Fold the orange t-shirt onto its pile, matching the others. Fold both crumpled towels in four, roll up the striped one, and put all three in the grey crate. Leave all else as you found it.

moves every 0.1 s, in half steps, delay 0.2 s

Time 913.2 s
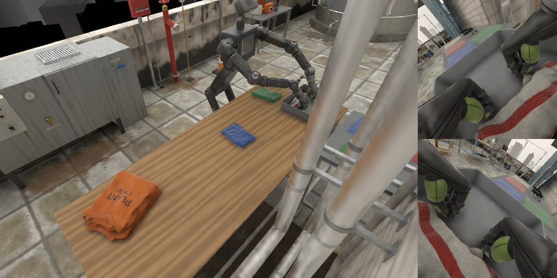C543 R677769631508599513587499450000t515542623i521551626m504549625r487550622l472552610e576711643 L698769654487599492450501587000t515458623i521448626m504450625r487449622l472447609e667696746

R487498509503500503500i499482492 L490498509
R487498509503500503500t505525487 L487498509503500503500
R487498512503500503500 L487496509i500504499m500502499r500503500l500501500
R487496512503500503500 L488496508503500503500t502487495i499510497m500505498r500504500l500504500
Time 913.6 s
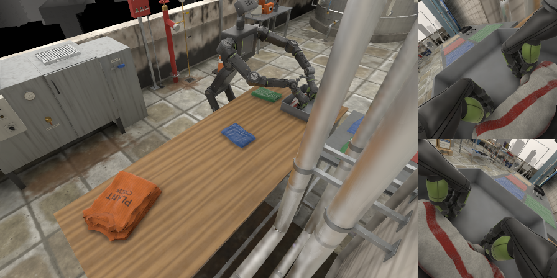C543 R675769633507599515587502450000t514547622i521552626m504549625r487547622l472549610e574712642 L697769656485599493450498587000t515458623i521448626m505450625r487449622l472447609e668696748

R488496511503500503500 L490496509504500502500t503476489i498516493m500508496
R488498511505500503500 L488496511505500503500t504471486i498518492m500508496
R488498511505500503500 L488498511505500506500
R487496509504500504500 L487498509505500506500
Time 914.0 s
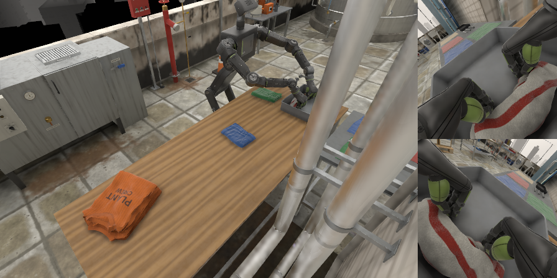C543 R673769635504598517587505450000t514547622i519553626m504549625r487547622l472548610e573713641 L695769657483598495450495586000t514456623i522450626m504452625r487452622l472451610e669695749

R487496509505500506500 L487498509505500503500i499519491
R487498509505500506500 L487496509504500504500
R488496511505500506500 L488496511505500506500
R488496511505500506500 L488496511507500505500e500492494
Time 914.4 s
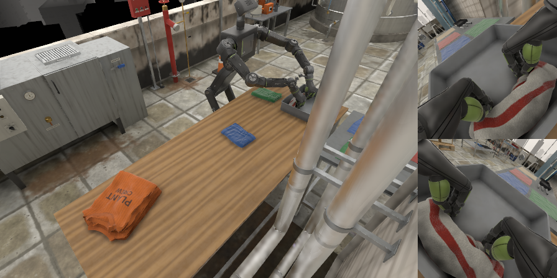C543 R671769638501598521586510450000t514547622i519553626m504549625r487547622l472548610e572713641 L693769660479598499450490586000t513454622i520449626m503452625r487453622l472451609e669695750

R489496512507500505500 L487496509507500505500e500492494
R488496511507500505500 L487496512505500506500e502496496
R488498508504500504500 L487496512505500506500
R491496505503500503500
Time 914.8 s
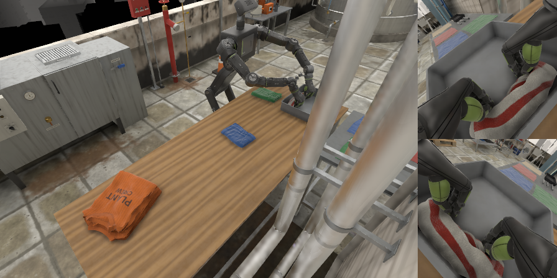C543 R668769640496597526586517451000t514547622i519553626m504549625r487547622l472548610e572713641 L690769662475597504451483585000t513453622i522450625m503452625r487453622l472451609e670693750

hold
hold
hold
R508490491499500499500 L506490489499500499500
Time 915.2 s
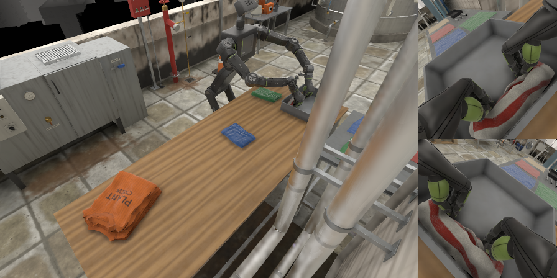C543 R667769641494596528585519451000t514547622i519553626m504549625r487547622l472548610e572713640 L689769663473596506451481585000t513453622i522450625m503452625r487453622l472451609e670693750

R518482481496500496500m501493496 L517482480496500496500t505477488i497517492
R515476481496500496500t504517492i500486494m501496497r500502500l500503500 L515476481t504484492i498512494m502504497r500498500l500497500
R508472488497500497500t502502499i501496498m500503500r500507500l500506500 L509472489497500497500t503499499i499502498m501498499r500493500l499494500
R502464493t501490502i501504499m500507501r500509500l500510500 L503464495497500497500t502511502i499493500m501492501r501494499l500491500
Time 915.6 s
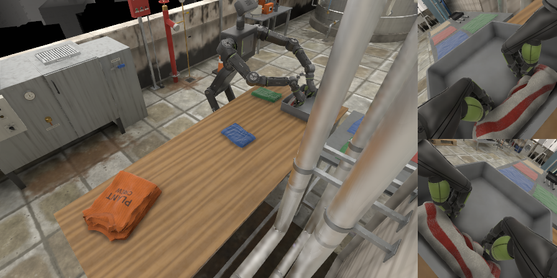C543 R670766638496597526586517451000t514546622i519553626m504549625r487547622l472549609e574711641 L692766660474597504451483585000t514453622i522450625m503452625r487452622l472451609e669692748

R499460496499500499500t501490502i501508501m500507501r500509500 L499458496i500493500m500493500r500493500l500491500
R497458497499500499500t501489501i501507499m500507500r500508500l500508500 L497458497499500499500t501512502i500491501m500493500r500492500l500493500
R496458496499500499500i500504500m500505500r500506500l500506500 L495458497i499494500m500493500r500492500l500494500
R496460496t500494500i500504499m500506500r500506500l500506500 L493462498t500506501i499495500m500493501r500493500l500494500
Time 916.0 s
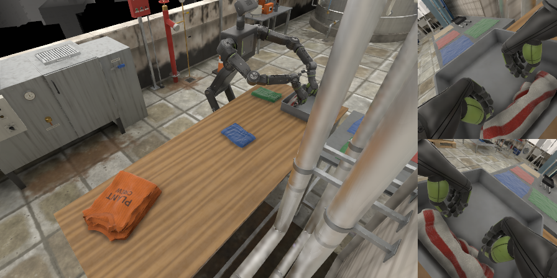C543 R671758637497597525586515451007t515536624i521559626m504557625r487558621l472560609e574708639 L693758659476597503450485586006t515464624i522442626m504444625r488443621l472440609e670689749

R493464498t500494500i500505500m500506500r500505500l500506500 L493464498t500505500i499496500m500494501r500495500l500494500
R489466502m500505500r500504500e495486486 L489464502t500504500i500496500m500496500r500496500
R483466505t500495500i500505500m500505500r500505500l501505500 L484466503t500504500i500496500m500496500r500496500l500496500
R478468506i500503500r500503500 L478466506t500504500i500497500m500497500l500497500
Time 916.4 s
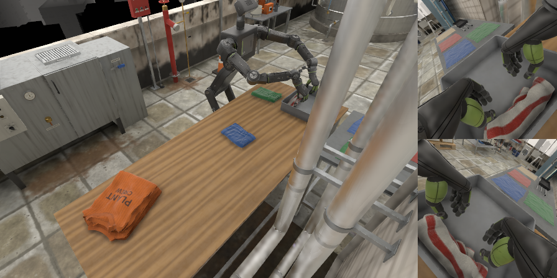C543 R670751636498597524586514451020t515529624i521564625m504564625r487565621l472567609e573706636 L692751659476597502450485586020t515470624i521436626m504436625r488435621l472433609e672685751

R477468507t500496500i500504500m500504500r500504500l500504500 L475468508t500505500i500496500m500496500r500496500l500496500e505480512
R473470508 L474470510l500497500e505478512
R471470510t500496500i500504500m500504500r500504500l500504500 L468470509t500504500i500496500m500496500r500496500l500496500
R467472511 L465472512r500497500
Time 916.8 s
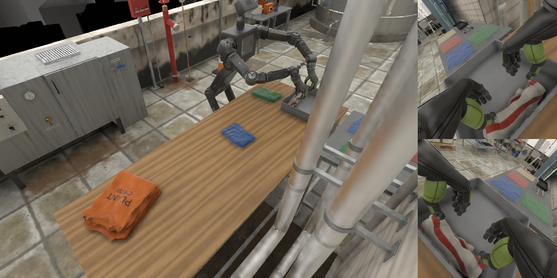C543 R665744638498597524586514451029t515525624i521569625m504569625r487570621l472572609e569705632 L687744660476597502450486586029t515475624i521431626m504431625r488431621l472429609e673680754

R467474511 L467474514
R478484509 L478482509
L491492502500500500500
hold
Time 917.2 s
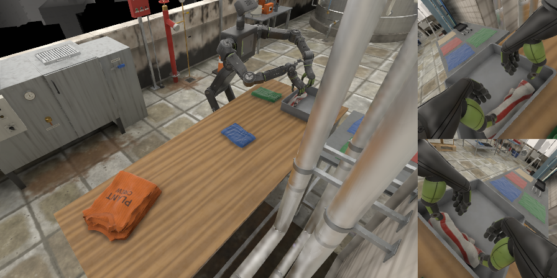C543 R660739640498597524586514451035t515522624i521572625m504572625r487572622l473574609e565705629 L681739662476597502450486586034t515478624i521428626m504429625r488428621l472426609e674678758

hold
hold
hold
R474496513t500499500 L471498510m500499500l500499500
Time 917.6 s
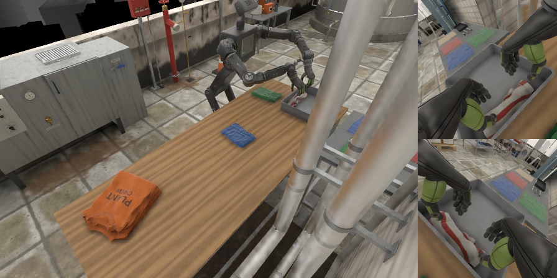C543 R660739640497597524586515451035t515522624i521572625m504572625r487572622l473574609e565705629 L681740662476597502450485586034t515478624i521428626m504429625r488428621l472426609e674678757

R452498524501498499500i500501500r500501500 L446498518499502501500t500501500i500499500r500499500
R444500528503496497500 L435498520499504501500
R446500526t500499500m500501500l500501500 L437500519499504501500t500501500l500499500
R449502524503496500500 L444500518499504501500e502496514
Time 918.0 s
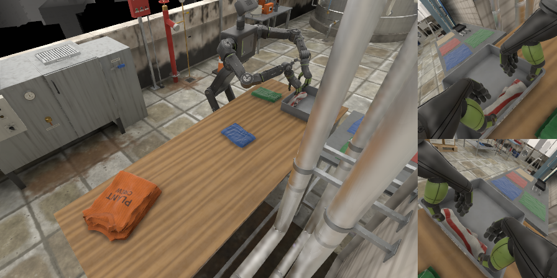C543 R652739644498597525587514452036t515522624i521573625m504572625r487573622l473574609e559709627 L672740665475597502452486586036t515478624i521428626m504428625r488427621l472425609e674678761

R453502523503496500500 L446502518500504503500t500501500i500499500m500499500r500499500
R456502523503496500500 L448502517500504503500
R459502523501496499500 L449504515
R459508523501496499500e466506492 L451506514499502501500
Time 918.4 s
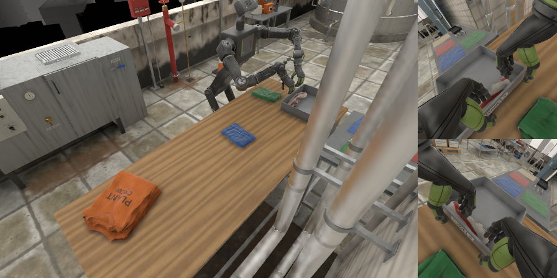C543 R643740648498597526588514454037t515521624i521573625m504573625r487573622l473575610e552711625 L662740668474597502454486588037t515479624i521427626m504427625r488426621l472425609e675677763

R458514521503498500500 L450512513500504503500
R459524520503498500500 L450524513500504503500
R462538520503496497500 L451538511
R468546518 L458544510497502503500
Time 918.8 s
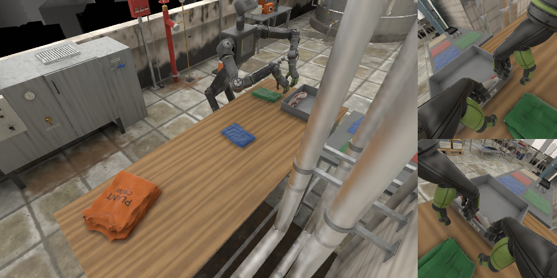C543 R633744654498596528589514456037t515521624i521573625m504573625r487573622l473575610e543715624 L650744671473596502457486589038t515479624i521427626m504427625r487426621l472425609e674680765

R475548514503498500500 L470548508497502503500
R485550510 L484550506500502503500
R493552504 L494550502i500501500r500501500e495522491
R496554501501500501500 L500554500501500501500e495522491
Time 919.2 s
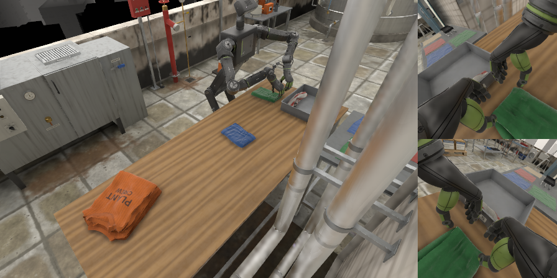C543 R628754657499596529590514458037t515521624i521573625m504573625r487573622l473575610e536720625 L643755673471596501458486590038t515479624i521427626m504427625r487426621l472425609e673687764

R496552501 L500552500e494524490
R497534503 L499532501
hold
L499498501
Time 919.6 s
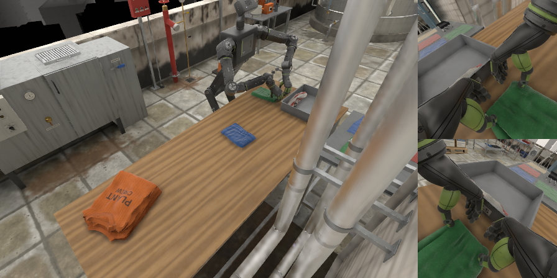C543 R627765657498595530590515458037t515521624i521573625m504573625r487573622l473575610e534723628 L644765673470595502458485590037t515479624i521428626m504427625r488427621l472425609e672691762

hold
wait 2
L500498500
R501498501 L501498501
hold
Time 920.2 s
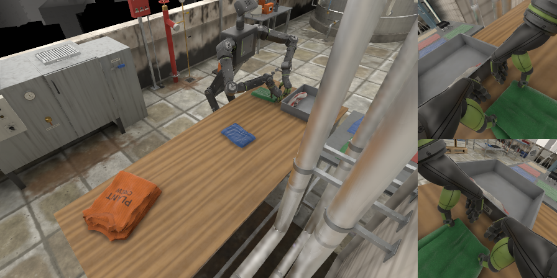C543 R627765657498595530590515458037t515521624i521573625m504573625r487573622l473575610e534723628 L644765673470595502458485590037t515479624i521428626m504427625r488427621l472425609e672692763

hold
hold
R497508500501500501500m500499500 L500508500501500501500t500499500m500501500
R499520499504500504500r500499500l500499500 L500520500504500504500i500501500r500501500l500501500
R500522500505500506500t501505500i500498500m500498500r500494500l500494500 L497522500505500506500t501495499i500504499m501502499
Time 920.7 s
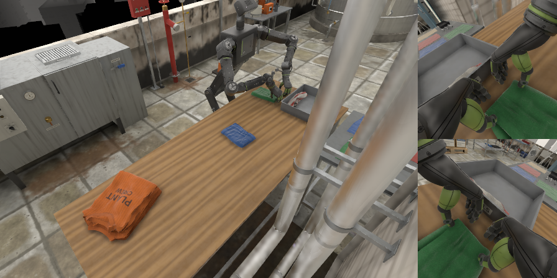C543 R628765657498595530590515458037t515521624i521573625m504573625r487573622l473575610e534723628 L644765673470595502458485590037t515479624i521428626m504427625r488427621l472425609e672691763

R500516500505500503500t500504500i500496500m500497500r500496500l500496500 L497516500505500506500t500496500i500503500m500504500r500503500l500504500
R499510501504500502500t501508499i500496499m500497499r500495500l500495500 L499510501t501493499i500504499m500502500r500506500l500507500
R496506501501500501500t500503500i500496500m500496500r500498500l500498500 L497506503t500498500i500503500m500503500r500504500l500504500
R496504504t500504500i500498500m500499500r500496500l500496500 L496502504501500499500t500496499r500505500l500505500
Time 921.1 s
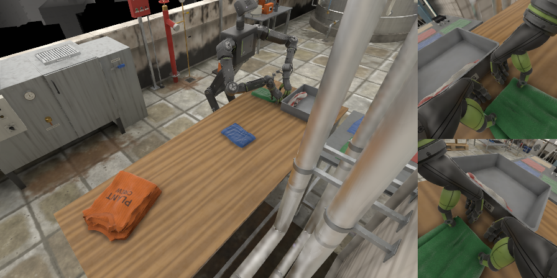C543 R628769657495594534589520459031t515524624i521570625m504570625r487569622l472571610e535724629 L644770673466594506459480589030t515475624i521431625m504430625r488429621l472427609e671693761

R494502505t500512497i500494499m500497499 L496500504t501488497i500506499m500504499r500504500
R494502505503500503500t502522493i500488497m500494498r500497500l500496500 L496500504503500503500t500498501i500502500m500504500r500502500l500502500
R494502502504500504500t502522492i499488497m500493498r500497500 L496500504504500504500t500497500i500503500m500502500r500503500l500503500
R497500503505500506500t502518493i499490497m500493498r500497500l500497500 L497498503504500504500t501487496i500508498m500504499r500504500l500504500
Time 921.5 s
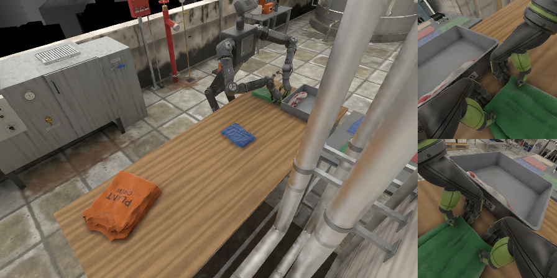C543 R628770658494594534589520459022t516530623i521566625m504568625r487565621l472567610e535724629 L644770673466594506459479589021t516470623i521435625m504432625r488435621l472433610e671693760

R496500504505500506500t501515494i499490497m500493499r500497500l500497500 L497498503505500506500t502475489i499515495m500508497r500504500l500504500
R496500504505500506500t501515494i500489497m500494499l500497500 L497498503505500506500t502477490i499513495r500503500l500503500
R496500504505500506500t502516493i500487496m500494499r500497500l500497500 L494498502505500506500t502483493m500506499r500503500l500503500
R496500504508500506500t502517492i500486495m501494498r500497500l500497500 L496498504508500506500i500511496
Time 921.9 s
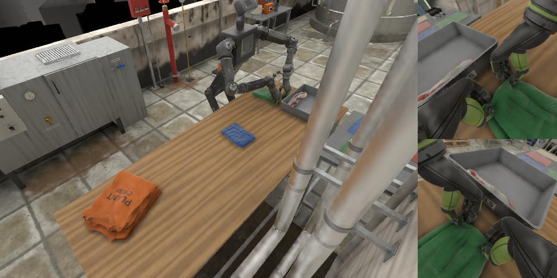C543 R627770658490592537588525460003t517543620i520560624m504561623r487561621l472563610e536724629 L643771674462592510460475588004t516459620i521442623m504438624r488439621l472437610e671693760

R496500504508500506500i499485495m501493498r500497500l500497500 L497498503508500506500t502483492i500513496m501505499r500503500l500502500
R496498504504500504500t501518492 L497498503t502482492i500515496r500503500l500503500
Rr500498500l500498500 Li500515495m500505498
Rt501516493i500486495m500494498 L497498503t502481491i500515494m500506498r500502500l500502500
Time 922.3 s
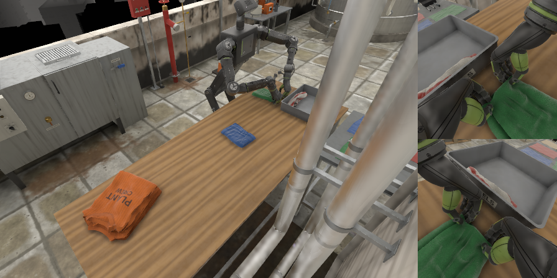C543 R626770659486590542587531462001t517544621i521560624m504559624r487557621l472559610e537724629 L642770675458590514461468586001t516457621i520441624m504442624r488442622l472440610e671692758

R497500503t500509497i500490497m500496499r500498500l500498500 Lt502480490i499516494r500503500l500502500
Rt500504499i500492498m500497500 Lm500506498
Rl501498500
Rt500509497i499490497m500495499r500499500 Lt502479490i499516494m500506498l501501500
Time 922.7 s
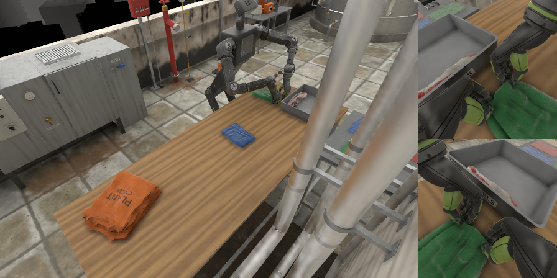C543 R626770659485589542587532462001t517543621i521559625m504558625r487555621l472557610e537724629 L642770675458589515461468586000t517457621i521442625m504443624r487445622l472443610e671692758

Rt500512495i499489496m500495498 Li499517494r500501500
R499498501t501517493i499486495m500494497r500499500 L499496501t502478490m501506498l500501500
R497488503t501520491i499485494m500493497 L496486504i498517493r500501500l500502500
R496478504t502522489i499483493m500492496l500499500 L494476505t502477489i498518493m501507497r500502500
R496472504t501516493i499486495m501494497r500499500 L494472505t502477489
